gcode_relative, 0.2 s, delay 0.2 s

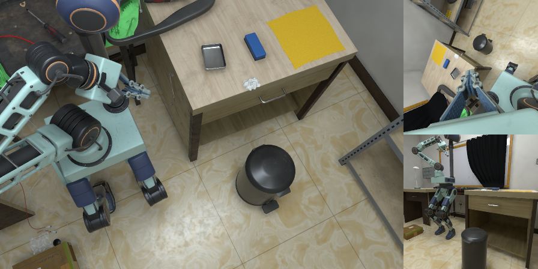R 68 201 1187, 4 58 -81, 65 -63 -42, 0. Camera 508 117 2010, -31 20 -93, 43 90 5

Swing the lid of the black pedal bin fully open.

G91 G1 X17.1 Y37.6 Z-25.1 A0.3 B-0.4 C-5.6 S0.0
